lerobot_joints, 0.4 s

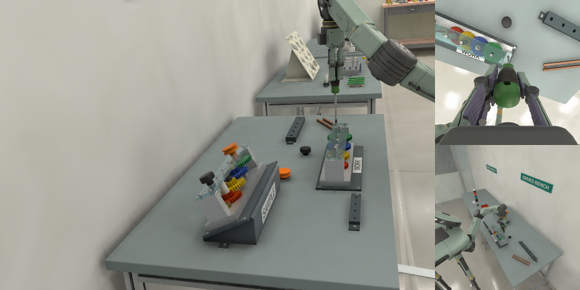R joints -34 115 57 98 57 116 95, 589 -155 271, 0 0 -100, 9 -100 0, 33. Torso joints 605. Base. Camera 915 1337 568, 5 -95 -32, -99 -2 -11
{"j1.pos": -33.7, "j2.pos": 115.3, "j3.pos": 56.6, "j4.pos": 98.4, "j5.pos": 56.8, "j6.pos": 115.6, "j7.pos": 94.7, "grip.pos": 27, "t1.pos": 604.6, "forward.pos": 0.0, "left.pos": 0.0, "turn_left.pos": 0.0}

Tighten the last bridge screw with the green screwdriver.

{"j1.pos": -32.9, "j2.pos": 114.9, "j3.pos": 56.8, "j4.pos": 98.0, "j5.pos": 57.3, "j6.pos": 115.7, "j7.pos": 145.2, "grip.pos": 0, "t1.pos": 603.9, "forward.pos": 0.0, "left.pos": 0.0, "turn_left.pos": 0.0}
